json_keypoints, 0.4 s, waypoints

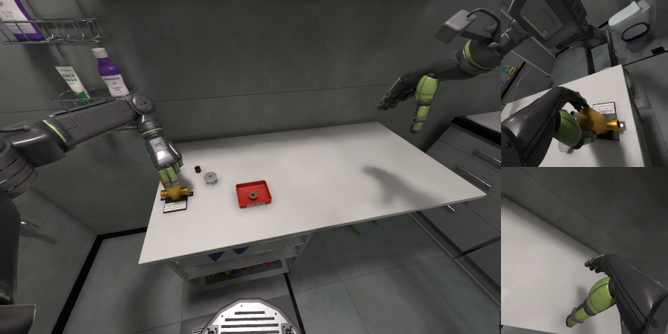R 475 -365 306, 0 0 -100, 100 0 0, 96, tips 15 -12 123, 21 106 124, 4 106 125, -13 107 122, -28 104 102. L 476 252 95, 0 0 -100, 81 59 1, 40, tips 15 -17 124, 24 -74 125, 6 -72 125, -10 -43 56, -22 -42 51. Camera 106 -3 495, 72 -1 -69, -2 -100 0
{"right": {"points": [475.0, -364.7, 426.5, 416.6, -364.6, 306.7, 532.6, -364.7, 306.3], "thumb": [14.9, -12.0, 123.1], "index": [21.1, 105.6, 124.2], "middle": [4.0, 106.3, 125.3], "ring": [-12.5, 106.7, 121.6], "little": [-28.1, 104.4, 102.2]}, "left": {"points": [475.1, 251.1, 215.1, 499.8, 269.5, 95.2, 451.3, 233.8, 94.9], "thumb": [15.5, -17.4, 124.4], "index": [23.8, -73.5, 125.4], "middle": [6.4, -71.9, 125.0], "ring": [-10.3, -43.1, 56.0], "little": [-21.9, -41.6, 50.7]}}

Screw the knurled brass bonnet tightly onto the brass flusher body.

{"right": {"points": [474.7, -364.8, 426.3, 416.4, -364.8, 306.5, 532.4, -364.8, 306.2]}, "left": {"points": [473.2, 250.8, 215.2, 496.0, 251.6, 95.2, 450.4, 252.5, 95.2], "thumb": [17.8, -39.4, 119.7], "index": [22.6, -62.5, 123.0], "middle": [6.3, -61.8, 121.9], "ring": [-10.6, -42.6, 55.8], "little": [-21.2, -40.8, 51.4]}}
